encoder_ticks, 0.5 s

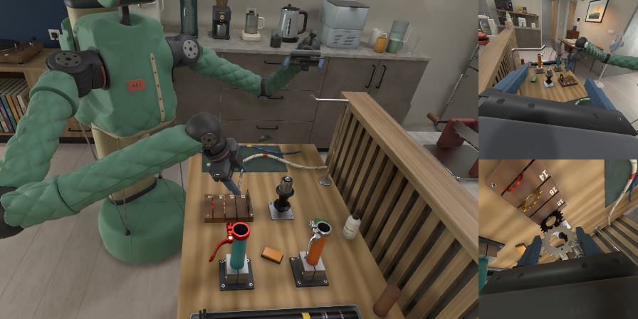R joints 70 44 -59 113 -97 80 -142, 755 -90 912, 21 46 -86, -47 82 32, 67. L joints 22 58 9 124 117 -54 146, 637 342 1116, 44 -89 -7, -89 -43 -12, 110. Torso joints 500. Camera 1176 -598 1468, -52 62 -59, 73 68 7
2842,2545,1377,3336,941,2960,435,67,2297,2703,2150,3462,3379,1431,3711,110,500

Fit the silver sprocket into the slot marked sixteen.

2849,2546,1321,3355,856,2974,257,50,2298,2703,2149,3462,3379,1431,3711,110,500
